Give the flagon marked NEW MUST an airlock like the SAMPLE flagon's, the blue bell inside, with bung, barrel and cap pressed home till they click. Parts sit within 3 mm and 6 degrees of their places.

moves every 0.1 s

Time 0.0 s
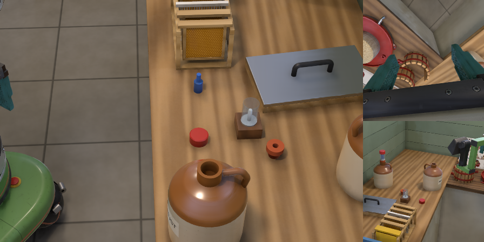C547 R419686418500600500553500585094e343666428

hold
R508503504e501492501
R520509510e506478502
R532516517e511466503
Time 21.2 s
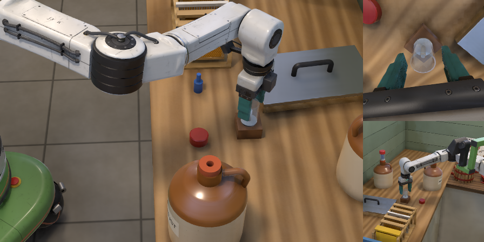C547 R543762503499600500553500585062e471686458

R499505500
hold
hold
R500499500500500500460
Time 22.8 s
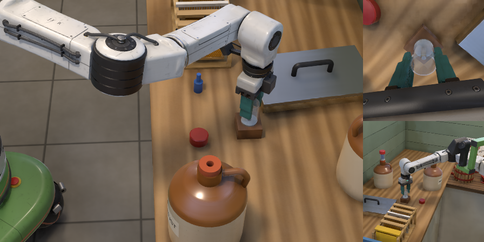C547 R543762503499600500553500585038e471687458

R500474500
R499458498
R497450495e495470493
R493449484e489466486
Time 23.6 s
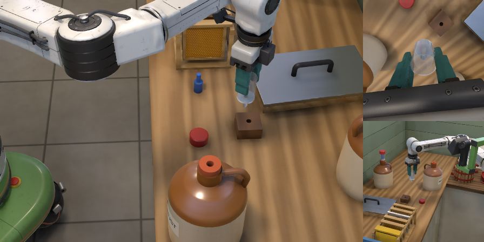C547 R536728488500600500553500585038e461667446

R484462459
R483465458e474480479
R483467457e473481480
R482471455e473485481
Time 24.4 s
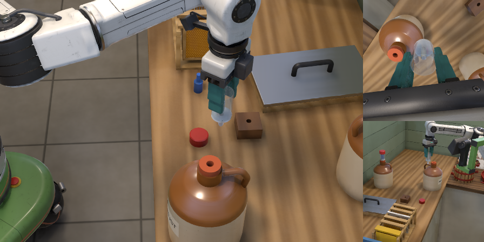C547 R519702448500600500553500585038e437654429

R480487449e474496486
R481491450e476500487
R482497454e479502489
R488507469
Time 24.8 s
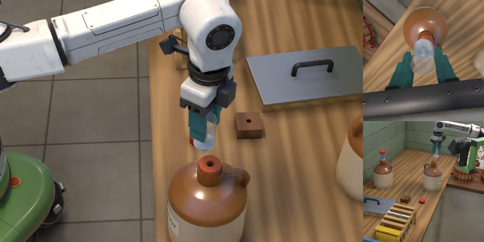C547 R511699430500600500553500585038e426654424

R493514484
R498511494
R499504498
hold
hold
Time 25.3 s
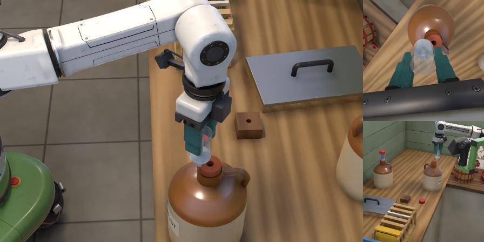C547 R509703425500600500553500585038e424657422

R506500505
R511500509
R512500510
R510500508
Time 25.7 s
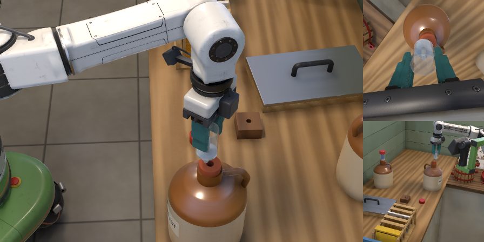C547 R513704428500600500553500585038e428657424

R506500505
hold
hold
R500504499
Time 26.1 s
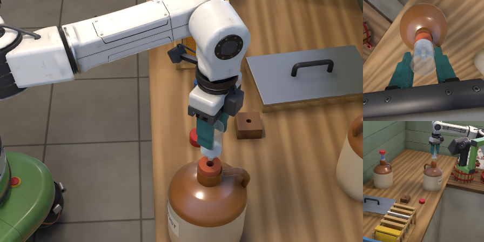C547 R514704429500600500553500585038e429657425

R500508500
R500511500
R499511500
R499511500
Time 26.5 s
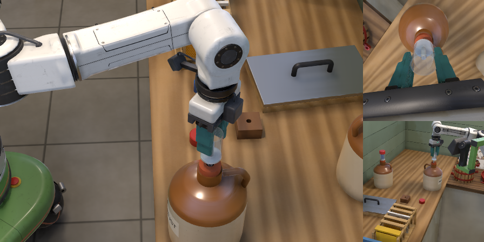C547 R514708429500600500553500585038e429660424

R500510500e500502499
R500510500
R500512500
R500512500
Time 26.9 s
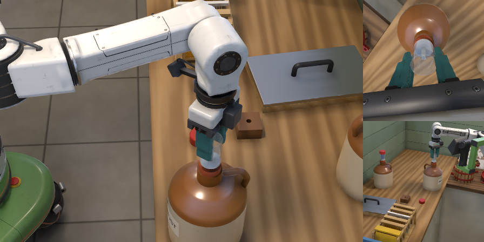C547 R514712429500600500553500585038e429661423

R500513500500500501500
R500512500
R500510500
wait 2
R500504500
R500500500
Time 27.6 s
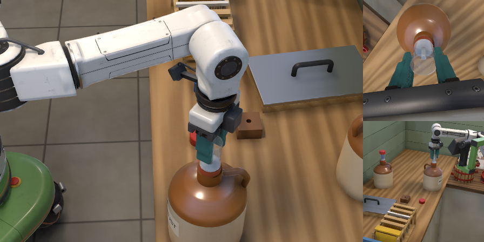C547 R514714429499600500553500585038e429662423

hold
hold
R500500500500500500516
hold
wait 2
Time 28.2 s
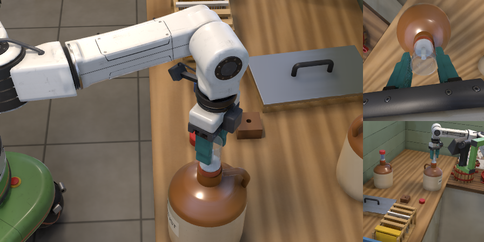C547 R514714429499600500553500585047e429662423

hold
hold
hold
hold
R499484500
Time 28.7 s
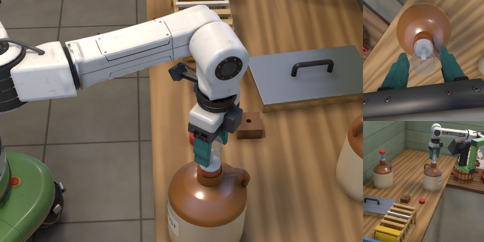C547 R514713429499600500553500585054e429662423

R499468502e500481505
R499461510e501476508
R499464521
R498479537
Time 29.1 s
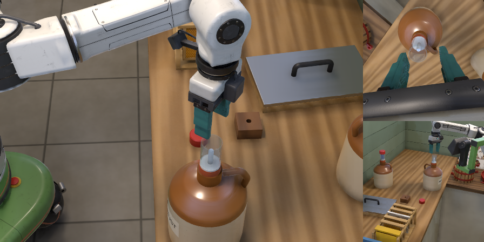C547 R514698435500600500553500585054e430654426

R497495551
R496506557e508495506
R496509556500500500480e510494508
R496512555e513497509
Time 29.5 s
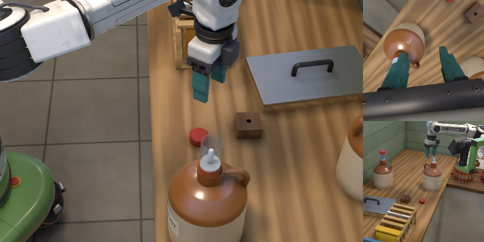C547 R514701459499600499553501585054e433651429

R497515555e516500510
R497517555e518502511
R497520554e520504512
R497523552e522506514
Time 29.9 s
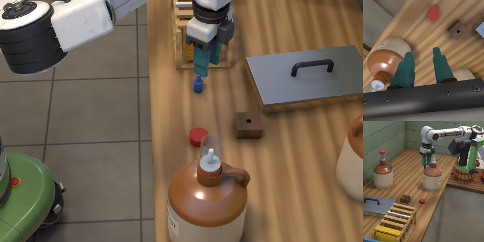C547 R513709482499600499553501585034e441652433

R497525551
R497527550
R497530548
R497532547e525513520
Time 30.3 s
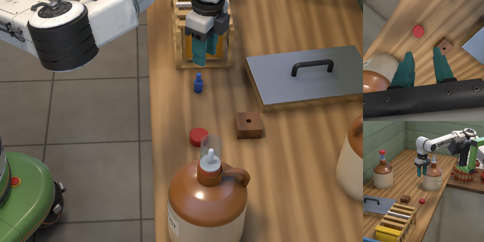C547 R513719501499600499553501585034e452656440

R497533546e525514522
R497535545e525517523
R497537543501500499500e525520525
R497538542e523522525
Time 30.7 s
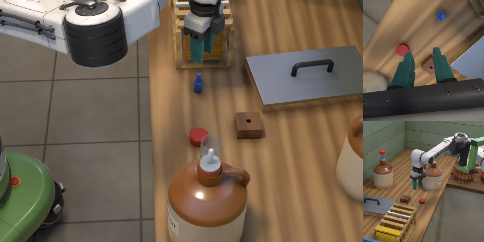C547 R512737522499600500553500585034e464663450

R497539540e522523527
R498540536
R498540530
R498536519
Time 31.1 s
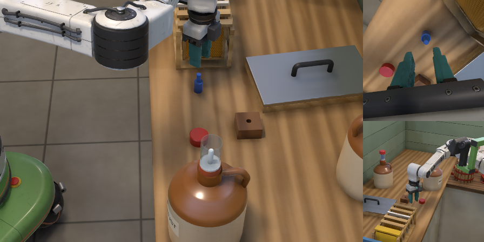C547 R512754537499600500553500585034e473674461

R499529508
R500517501
hold
hold
hold
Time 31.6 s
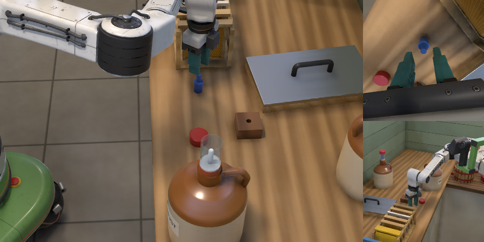C547 R512760538500600500553500585034e474680463

hold
hold
R500499500
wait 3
R500508500e501501502
R500516500500500500485
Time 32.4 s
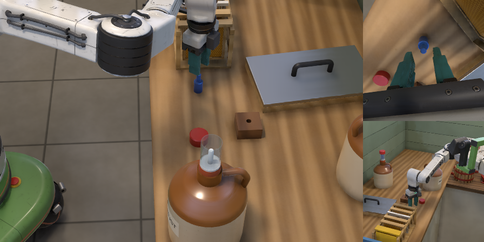C547 R512761537500600500553500585034e474680463

R500516500
R500512500
R500507501
hold
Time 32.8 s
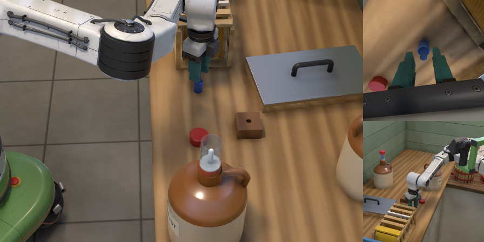C547 R512767538500600500553500585028e475683464

R499499500
R499499499500500500480
R500499500
hold
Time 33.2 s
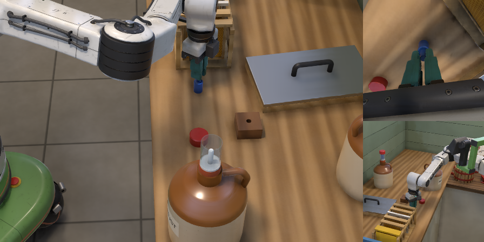C547 R512767537500600500553500585011e475683464

hold
hold
hold
R500484499
R500468497e498479497
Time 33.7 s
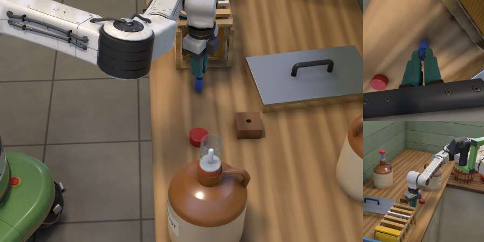C547 R512762537500600500553500585010e475682463

R500457488e493469489
R501453478
R502451470
R502454467
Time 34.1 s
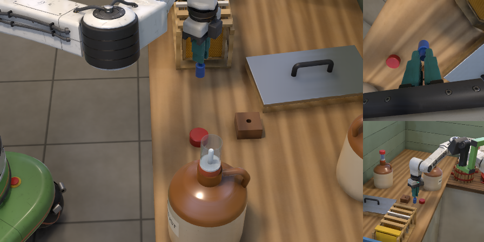C547 R512742527500600501553499585010e469669456

R502455464
R502456462e477472477
R502457461499500500500
R502458461
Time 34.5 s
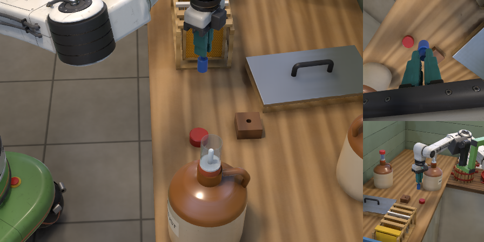C547 R513724511500600500553500585010e459658446

R502460459
R502461457
R503463456e475484484
R503465455e476485486
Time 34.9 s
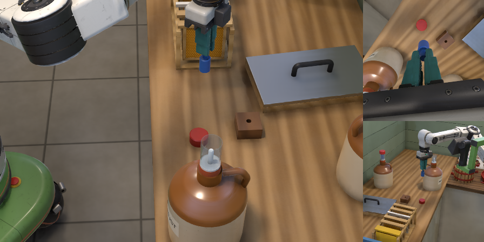C547 R513709495500600500553500585010e448651438

R503467453e477488487
R503470451e479491488
R503473450e481493489
R503475448e483495490
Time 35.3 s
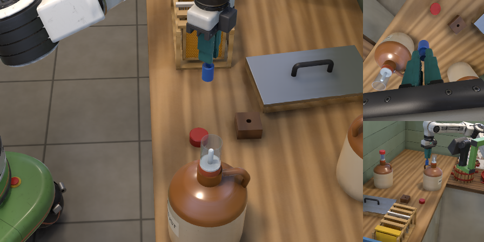C547 R514695471500600500553500585010e438647433

R503478447e485498491
R503482446e487499493
R503486445e489500494
R503489444e493502494
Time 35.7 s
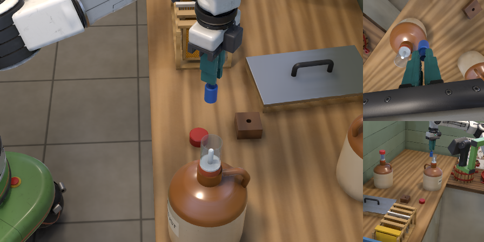C547 R514688448500600500553500585010e432647430

R503492446e496504495
R503497451e498505496
R502507465
R501514481
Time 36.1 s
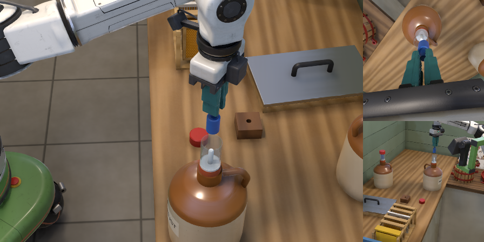C547 R514688430500600500553500585010e431649428

R501512493
hold
hold
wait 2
R499505500
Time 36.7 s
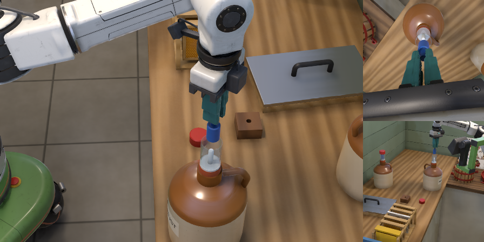C547 R515691429500600500553500585010e431651427

R499510500
R499515500
R500516501
R499517501
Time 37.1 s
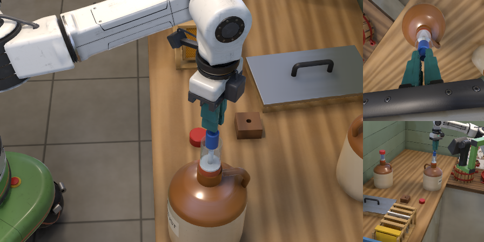C547 R514696429500600500553500585010e430654426

R499516500
R500516500e499505498
R500514500
R499512500
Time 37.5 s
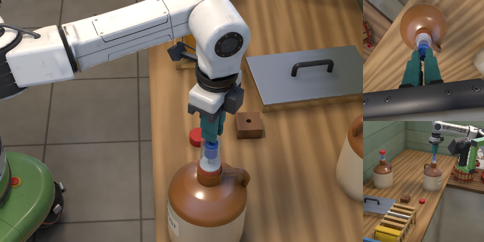C547 R514703429500600500553500585010e429657425

R500510500
R500507500
R500505500
hold
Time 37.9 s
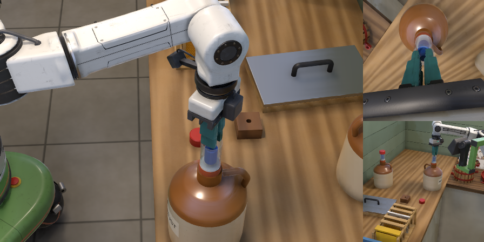C547 R514707429500600500553500585010e429659424

hold
hold
R500500500500500500516
hold
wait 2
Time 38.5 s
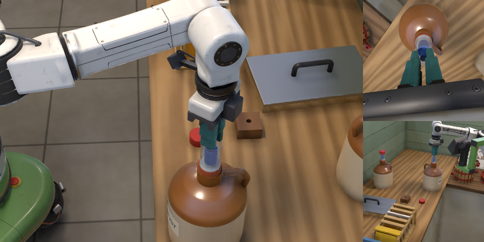C547 R514707429500600500553500585013e429659424

hold
hold
hold
hold
R499484501
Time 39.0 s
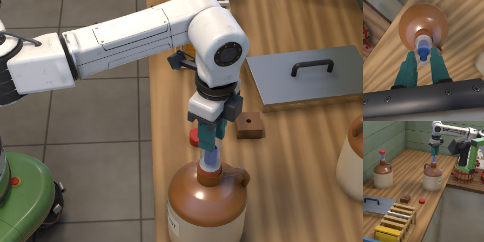C547 R514707429500600500553500585026e429659424

R499471505
R498477524e502484506
R497495543e503490505
R496510552e505498503
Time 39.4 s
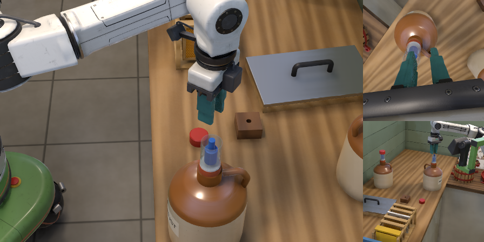C547 R514700441500600500553500585026e430654426

R496519552500500500540e509504503
R496527549500500500540e511508503
R496533546501500500540e512512503
R496538543501500500540e513515503
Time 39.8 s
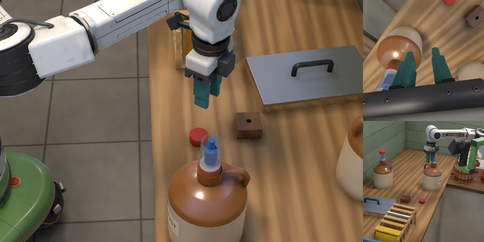C547 R513712462500600500553500585035e434657427

R497541540501500500537e515517504
R497543537
R497545534
R497547532500500500500
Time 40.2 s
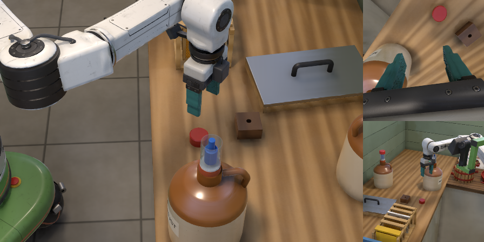C547 R512731477500600500553500585068e441666428

R498548530e517524508
R498549529
R498549527
R498549523
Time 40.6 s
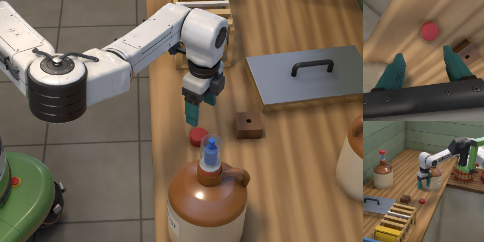C547 R512753489499600500553500585068e448678432

R498547519
R499540512e507523507
R500530505e503516504
R500516501e500509501
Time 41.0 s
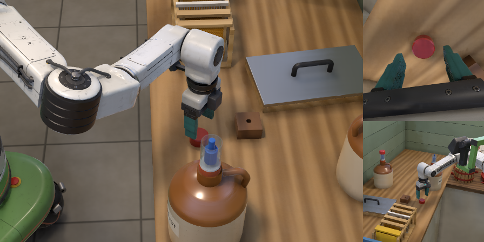C547 R512768494500600500553500585068e452688435

R499506500e500503500
hold
hold
R500507499
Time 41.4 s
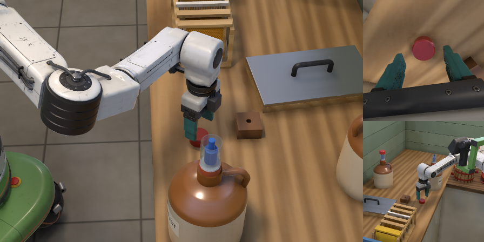C547 R512769494500600500553500585068e452689435

R500516499
R500519500
R500517500500500500485
R500514500
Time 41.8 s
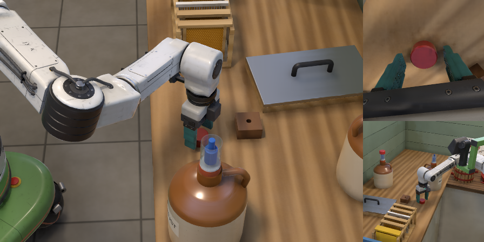C547 R512777493500600500553500585068e452694436

R499510500
hold
R500501500
hold
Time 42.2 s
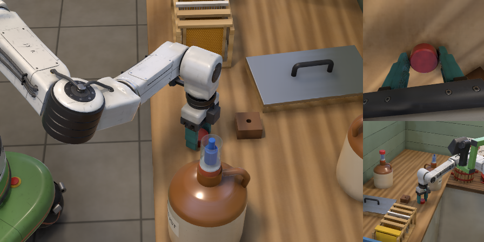C547 R512779494500600500553500585053e452696436

R500500500500500500460
R500500500500500500460
R500500500500500500460
R500500500500500500490
R500500500500500500490
R500500500500500500490
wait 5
